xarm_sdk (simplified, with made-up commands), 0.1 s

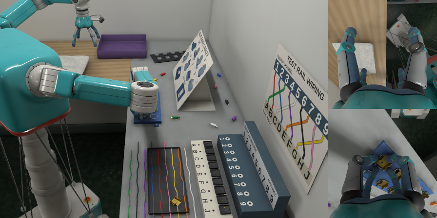R 395 -324 31, 0 0 -100, 70 72 0, 32, tips 0 -23 123, 21 0 122, 0 23 123, -21 0 123. L 410 87 276, 0 0 -100, 0 -100 0, 126, tips 0 73 123, 73 0 123, 0 -73 123, -73 0 123. Base. Camera -362 -1169 870, 60 55 -58, 69 -73 2
right.set_servo_cartesian([395.2, -323.8, 31.5, -179.8, -0.2, 135.8])
right.set_gripper_position(219)
right.move_thumb(0.0, -22.8, 123.1)
right.move_index(20.6, 0.0, 122.4)
right.move_middle(0.0, 23.1, 122.8)
right.move_ring(-21.4, 0.0, 122.8)
left.set_servo_cartesian([410.1, 87.5, 275.8, -180.0, 0.1, 0.0])
left.set_gripper_position(850)
left.move_thumb(0.0, 72.7, 123.1)
left.move_index(72.8, 0.0, 123.1)
left.move_middle(0.0, -72.8, 123.1)
left.move_ring(-72.8, 0.0, 123.1)
base.move(0.0, 0.0, 0.0)

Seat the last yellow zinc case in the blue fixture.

right.set_servo_cartesian([393.1, -328.2, 43.7, -179.8, -0.2, 135.6])
right.move_thumb(0.0, -22.8, 123.0)
right.move_index(22.7, 0.0, 123.1)
right.move_middle(0.0, 23.8, 122.9)
right.move_ring(-21.8, 0.0, 122.7)
left.set_servo_cartesian([410.0, 87.5, 275.8, -180.0, 0.1, 0.0])
base.move(0.0, -0.1, 0.0)
